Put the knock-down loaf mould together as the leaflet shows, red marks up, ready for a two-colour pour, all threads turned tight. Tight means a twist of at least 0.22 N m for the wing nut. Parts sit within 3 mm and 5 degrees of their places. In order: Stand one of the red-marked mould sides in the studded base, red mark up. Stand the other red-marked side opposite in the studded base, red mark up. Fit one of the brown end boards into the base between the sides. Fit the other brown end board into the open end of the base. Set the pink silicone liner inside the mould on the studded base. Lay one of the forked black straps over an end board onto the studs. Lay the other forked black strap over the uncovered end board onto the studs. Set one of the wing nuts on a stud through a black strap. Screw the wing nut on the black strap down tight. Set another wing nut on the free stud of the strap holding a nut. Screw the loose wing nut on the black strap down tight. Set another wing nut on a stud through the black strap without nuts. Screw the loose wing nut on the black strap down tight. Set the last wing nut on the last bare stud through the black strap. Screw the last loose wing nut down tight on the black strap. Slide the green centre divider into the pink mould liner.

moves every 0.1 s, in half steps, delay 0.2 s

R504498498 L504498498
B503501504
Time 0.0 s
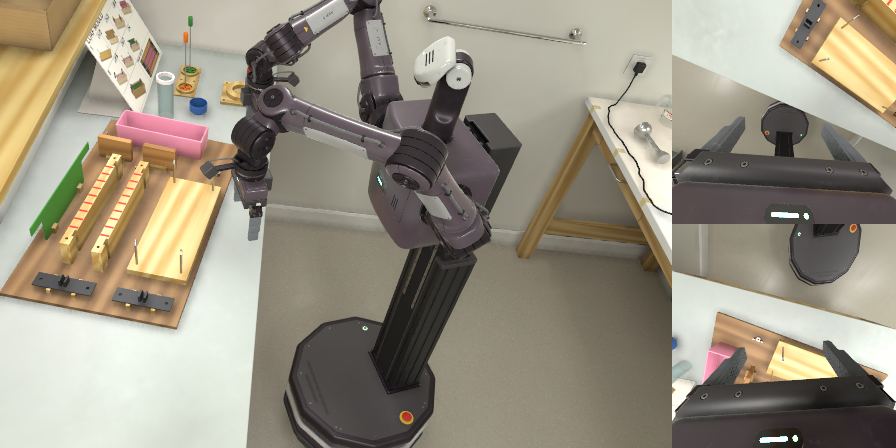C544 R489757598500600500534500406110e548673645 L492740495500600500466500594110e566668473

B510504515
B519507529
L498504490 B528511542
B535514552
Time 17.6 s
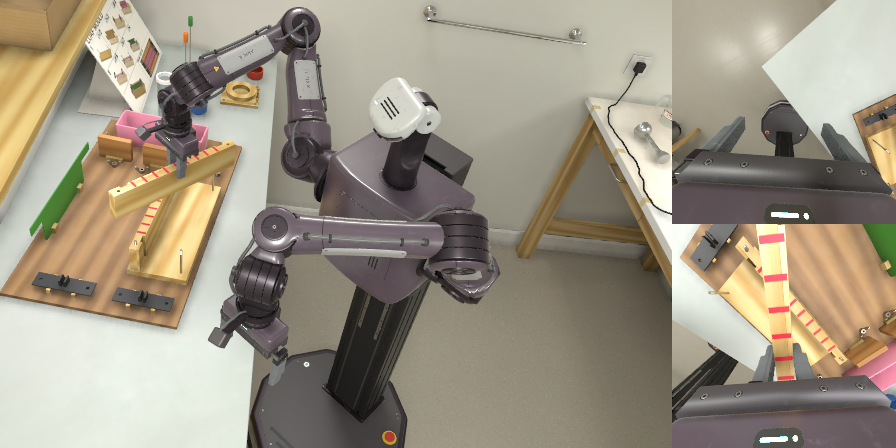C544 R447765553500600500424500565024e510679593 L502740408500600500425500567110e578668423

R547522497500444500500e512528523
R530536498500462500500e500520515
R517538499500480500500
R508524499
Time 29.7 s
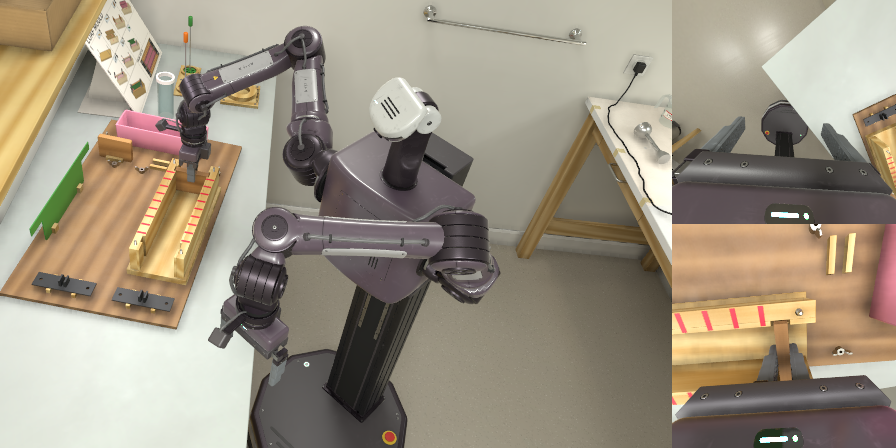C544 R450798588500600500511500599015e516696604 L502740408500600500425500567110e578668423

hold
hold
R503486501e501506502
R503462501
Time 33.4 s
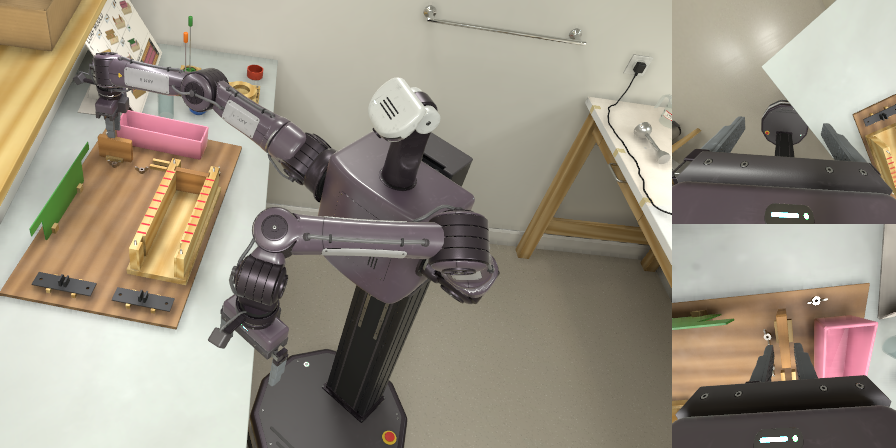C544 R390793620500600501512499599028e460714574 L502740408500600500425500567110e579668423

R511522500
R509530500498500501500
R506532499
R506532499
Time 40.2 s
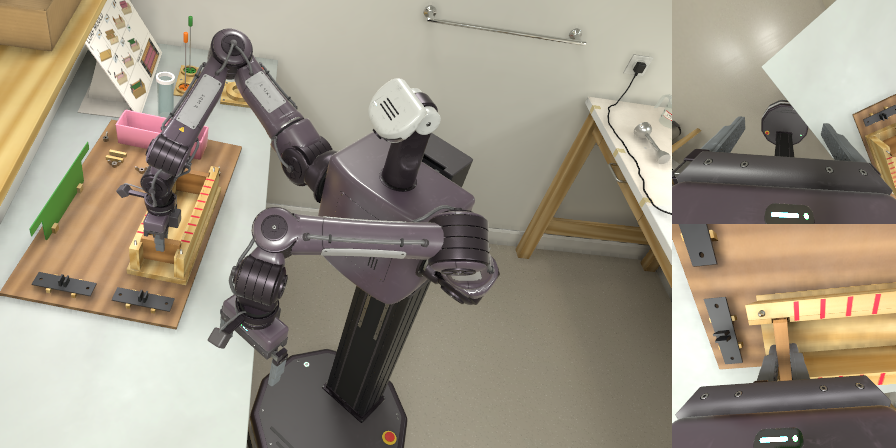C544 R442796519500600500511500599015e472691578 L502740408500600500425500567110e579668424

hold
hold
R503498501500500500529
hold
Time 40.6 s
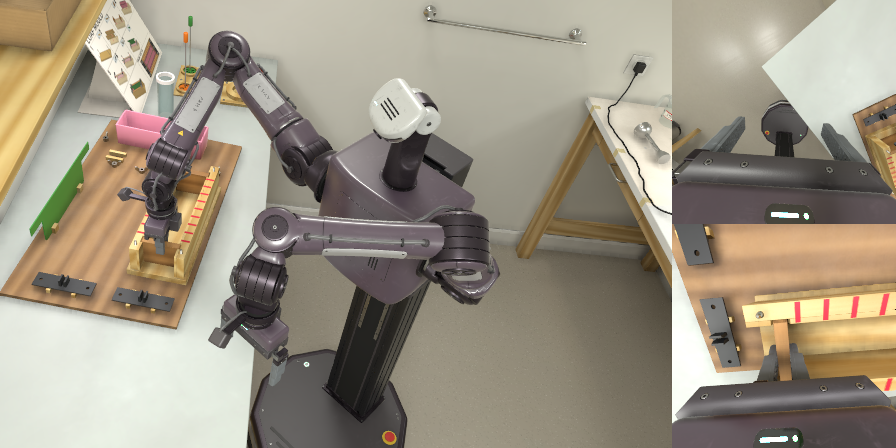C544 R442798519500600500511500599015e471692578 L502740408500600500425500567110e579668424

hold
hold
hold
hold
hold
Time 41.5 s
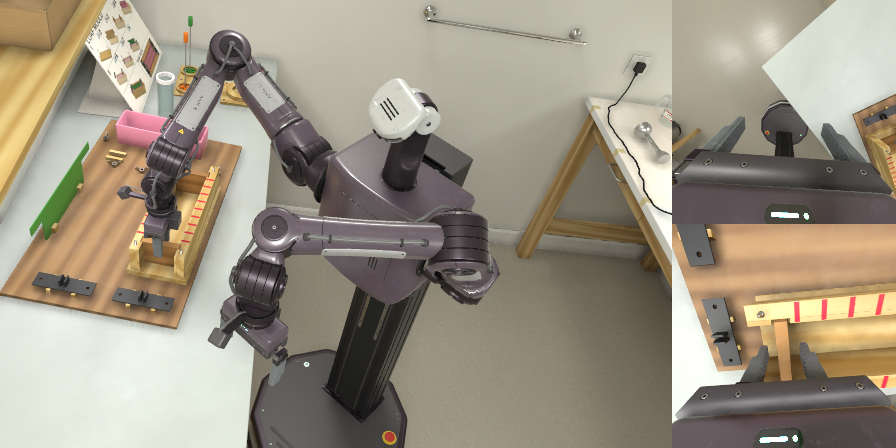C544 R442796519500600500511500599044e472692578 L502740408500600500425500567110e579668424

R493460562
R486484592
R481500609
R481504614
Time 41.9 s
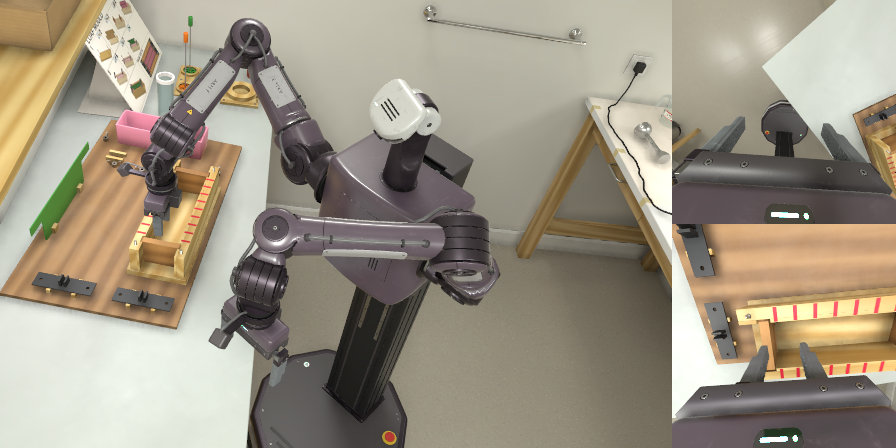C544 R440786529500600500511500599044e481685582 L502740408500600500425500567110e579668424

R483504613
R484504612
R483504613
R483504613
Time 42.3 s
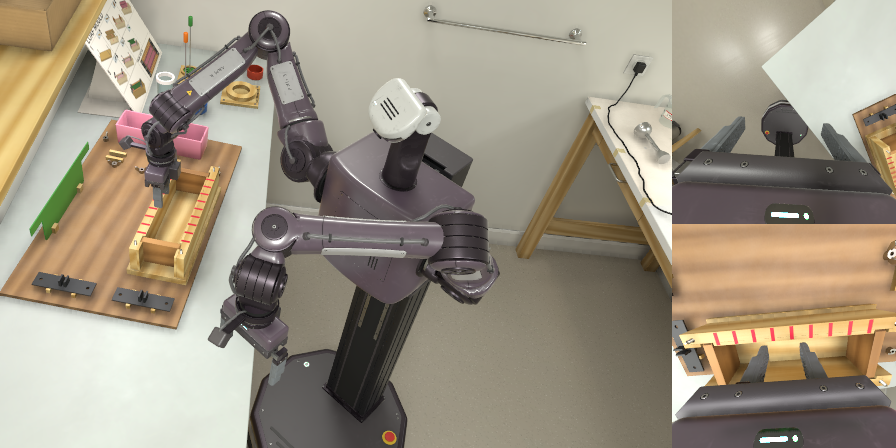C544 R435787557500600500511500599044e495680587 L502740408500600500425500567110e578668424

R481504614
R481504614
R483502613
R483504613
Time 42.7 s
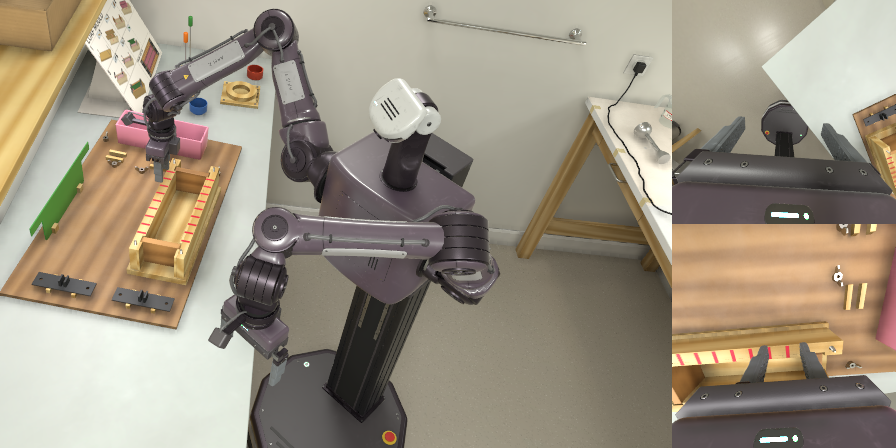C544 R431788580500600500511500599044e497679588 L502740408500600500425500567110e578668424

R483504613
R483504613
R483504613
R483504615
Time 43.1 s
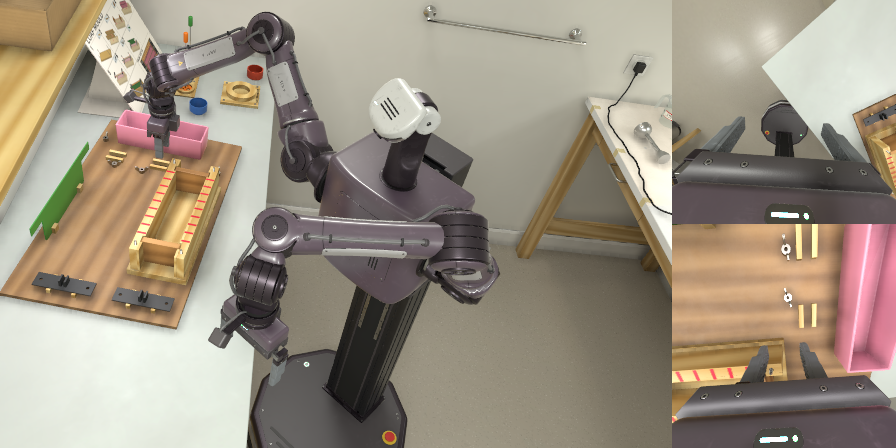C544 R426790605500600500511500599044e494681588 L502740408500600500425500567110e579668424

R483504613
R482504607
R485506590
R490506566
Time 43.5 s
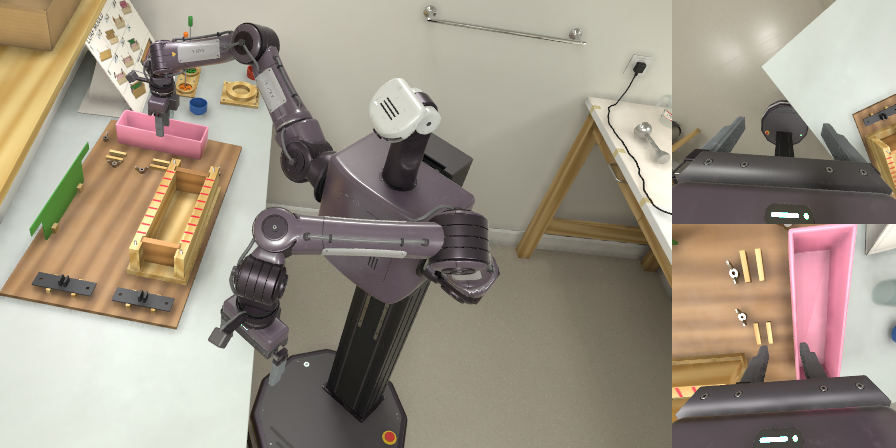C544 R422791631500600500511500599044e486689589 L502740408500600500425500567110e579668424

R497506537
R501506513
R503504501
hold
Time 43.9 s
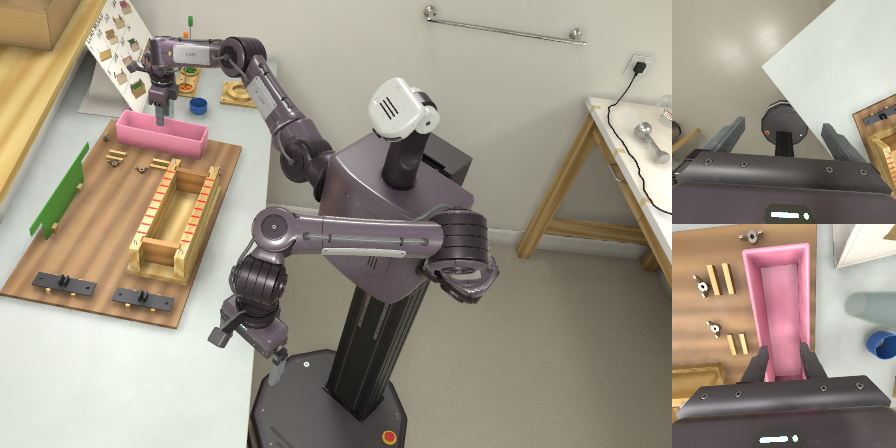C544 R420793643500600500511500599044e479699590 L502740408500600500425500567110e579668423

hold
R503502501
R503512501
R502522499
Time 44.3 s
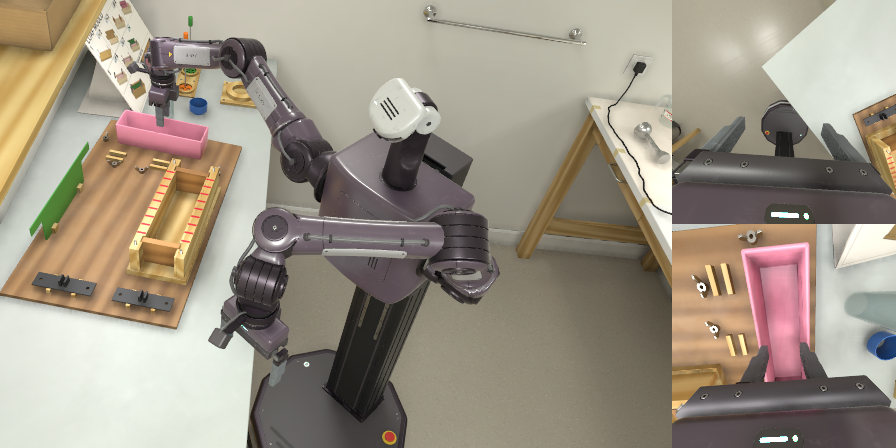C544 R420794643500600500511500599044e479700590 L502740408500600500425500567110e579668423

R504530498
R504532498
R502528499
R503522501
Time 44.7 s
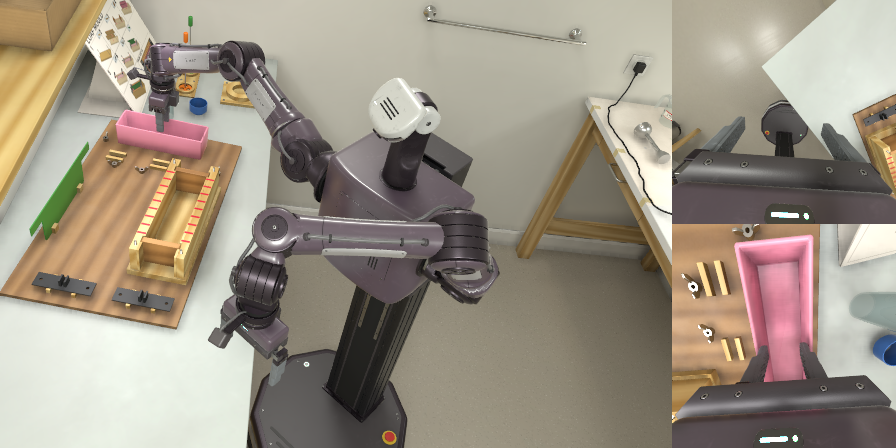C544 R419800643500600500511500599044e478702591 L502740408500600500425500567110e579668423

R504514498
hold
hold
hold
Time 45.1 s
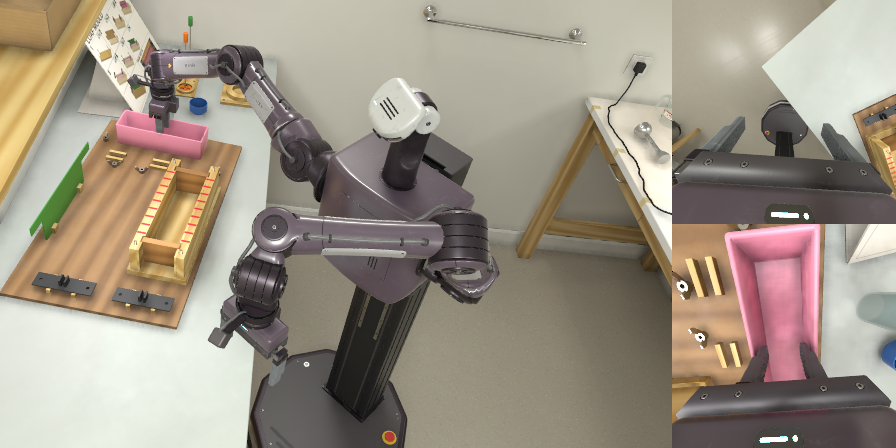C544 R419804643500600500511500599044e478705592 L502740408500600500425500567110e579668423

hold
R503496501500502500520
hold
R504496500
R504494498
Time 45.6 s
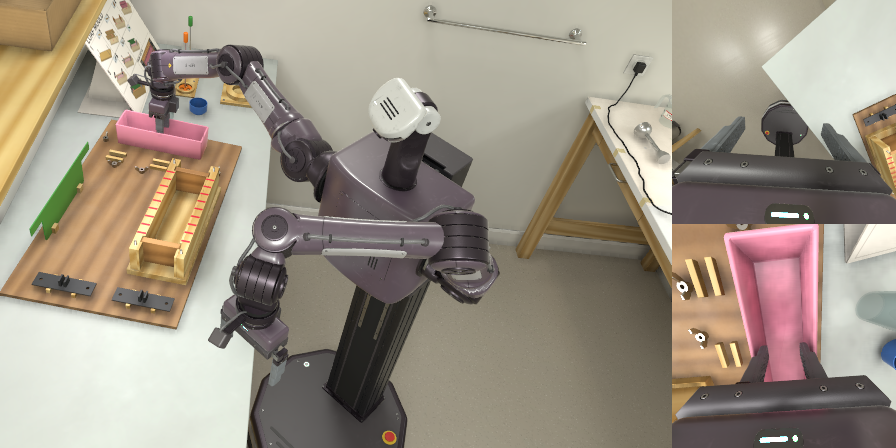C544 R419804643500600500512500599044e478705592 L502740408500600500425500567110e579668423

hold
R503494501
R503492501
R504488500
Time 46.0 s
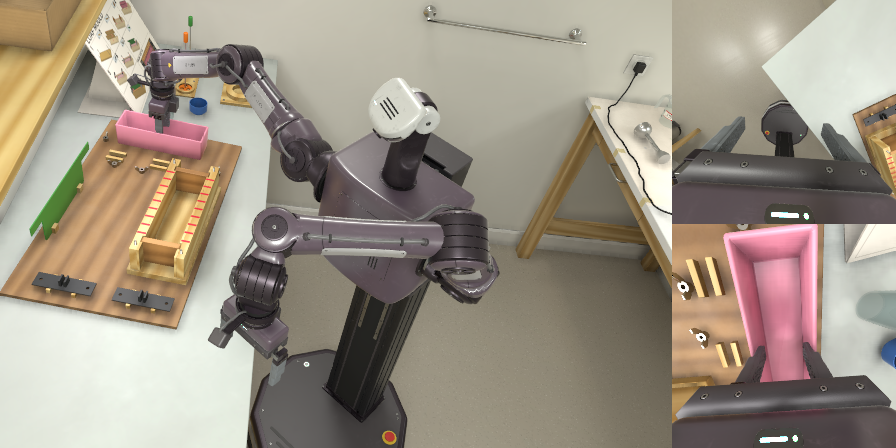C544 R419804643500600500512500599053e478705591 L502740408500600500425500567110e579668423

R505468498
R506444493500502500500
R510424478500510500500
R515414460500520500500
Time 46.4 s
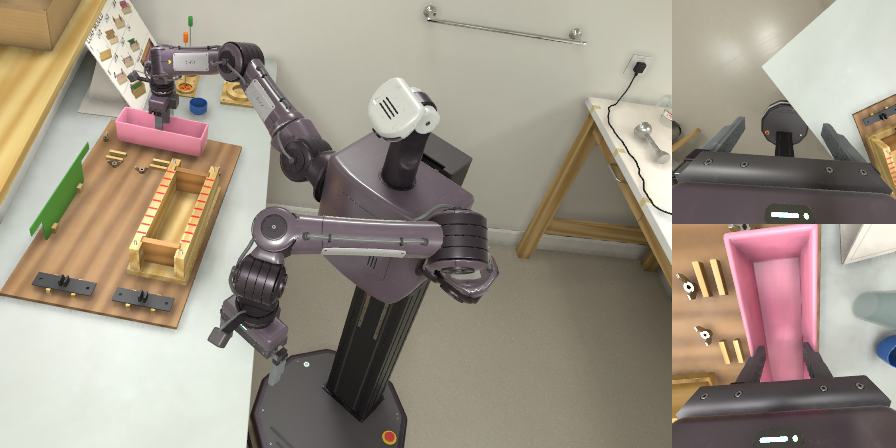C544 R419799643500600500512500599053e478703591 L502740408500600500425500567110e579668423

R520418441500530500500
R524430426500536500500
R528448415498542501500
R530462410498546501500
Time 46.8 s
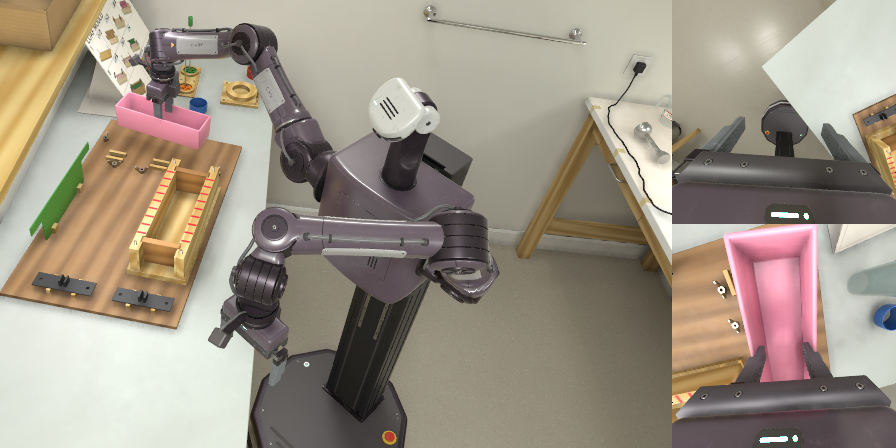C544 R422782632500600501530499595053e485689588 L502740408500600500425500567110e579668423

R531472407500548500500
R531476403500548500500
R532478400498548501500
R533478402497548499500e538508522
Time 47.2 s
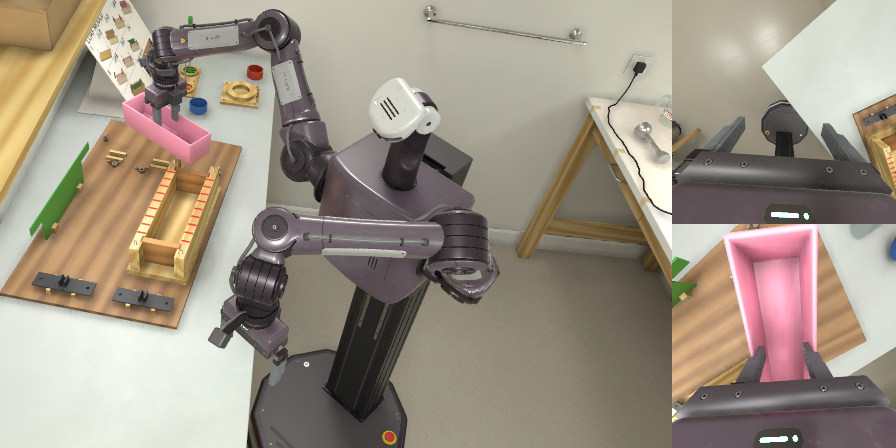C544 R428775612500600501562499579053e498679588 L502740408500600500425500567110e579668424

R531478403497548499500e528516525
R529478404498548501500
R531480403498548501500
R533480402499548498500
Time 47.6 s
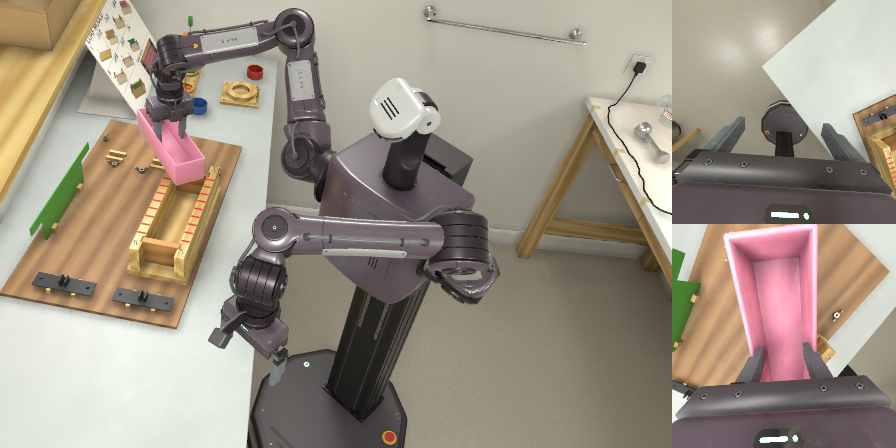C544 R436770588500600501589500546053e509680593 L502740408500600500425500567110e578668423

R530484401499548498500
R530494401498548501500
R529514408498546501500
R527530418497540499500e464518503
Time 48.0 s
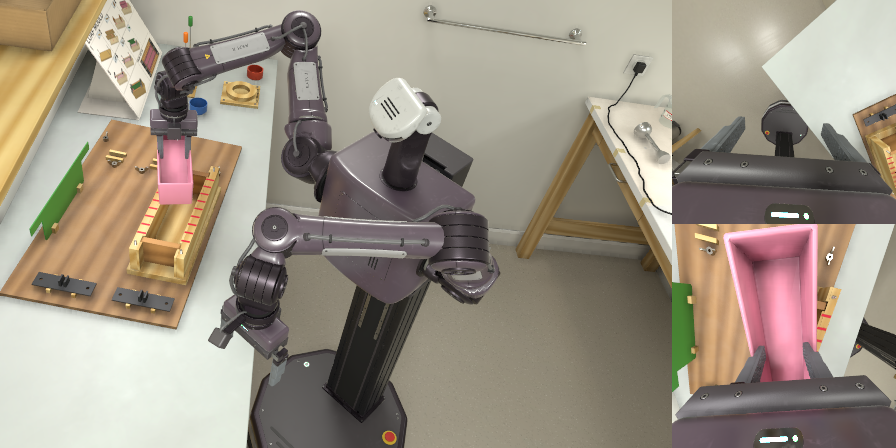C544 R441767569500600501599500515053e510682595 L502740408500600500425500567110e578668423

R518542446497526499500e467512499
R510542474498512501500e476512500
R507528490
R504512498
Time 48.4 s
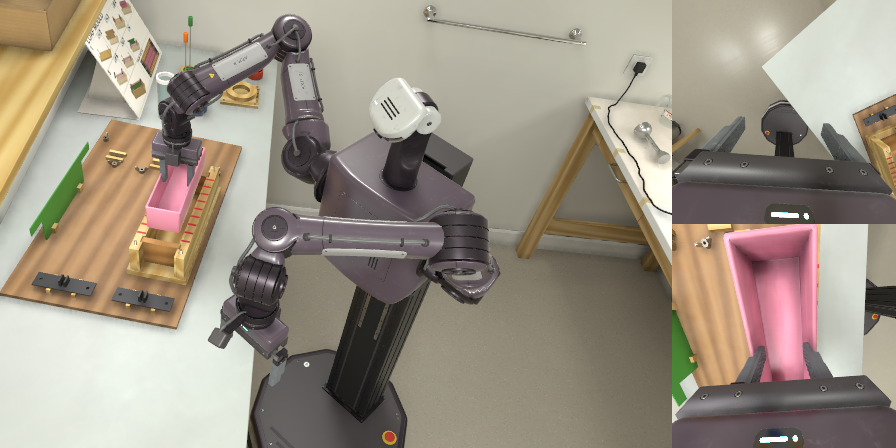C544 R445775554500600500599500489053e505686597 L502740408500600500425500567110e578668423

R503502501500500500500
hold
hold
hold
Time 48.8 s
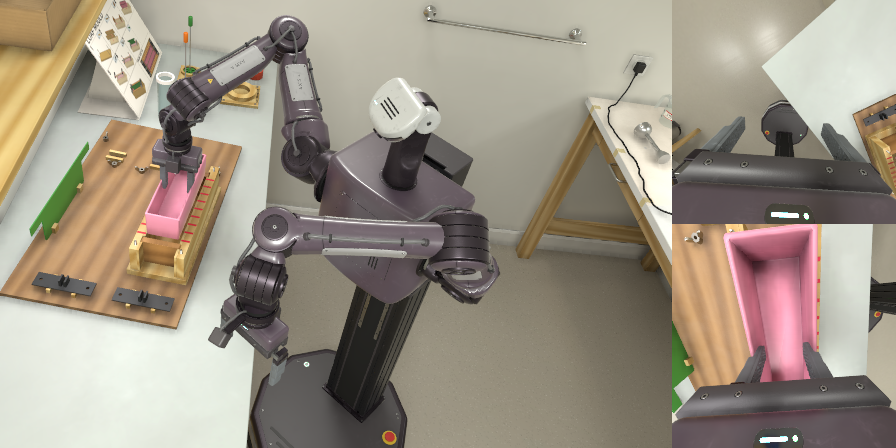C544 R446778553500600500599500488053e503687597 L502740408500600500425500567110e579668423

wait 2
R499506498500502500500
R497516497
R497522499
R500524500
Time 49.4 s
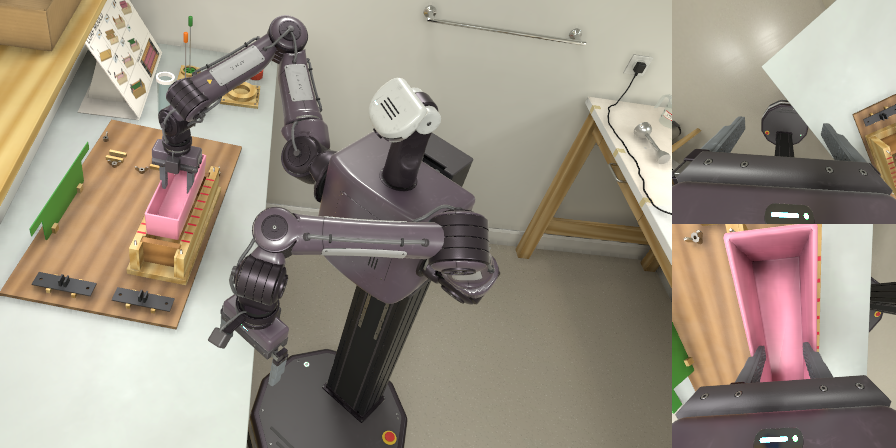C544 R445779553500600500599500488053e502688597 L502740408500600500425500567110e579668423

R502538499
R503554501
R503558501
R500550500
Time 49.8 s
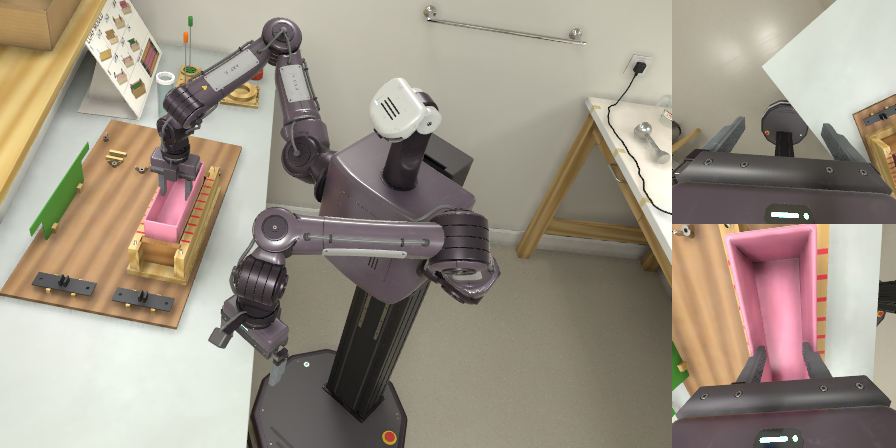C544 R445786553500600500599500487051e499690597 L502740408500600500425500567110e578668423

R500536500
R500522500
R500508500
hold
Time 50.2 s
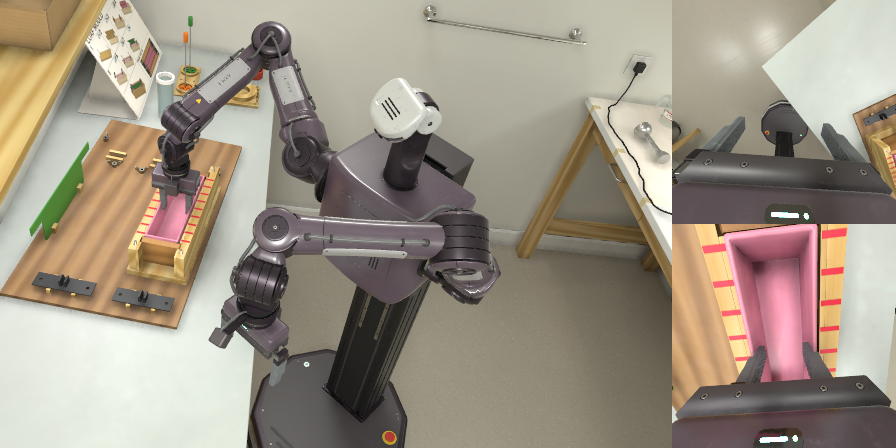C544 R445797553500600500599500488052e494693596 L502740408500600500425500567110e578668424

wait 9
R499500503498500501490
R499500503498500501490
R499500503498500501490
hold
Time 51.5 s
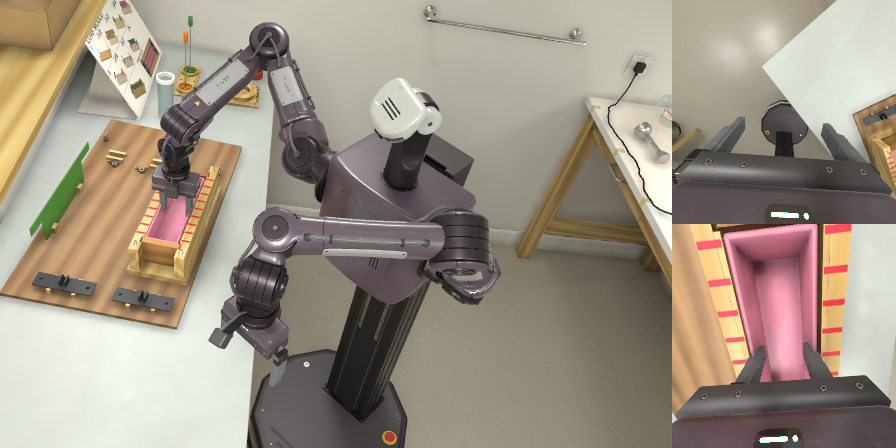C544 R445798553500600500599500488053e494693596 L502740408500600500425500567110e578668424

R503498501500500500486
hold
hold
hold
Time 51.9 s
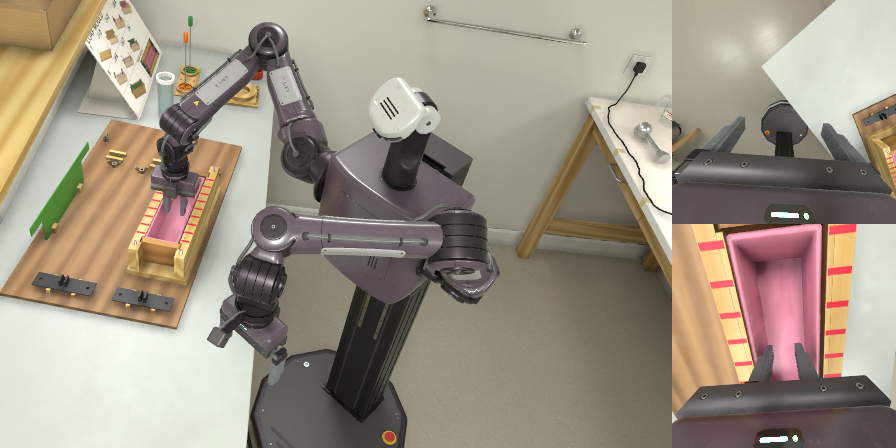C544 R444799553500600500599500488030e494693596 L502740408500600500425500567110e578668424

R502490499
R499468494
R499450478
R498450446
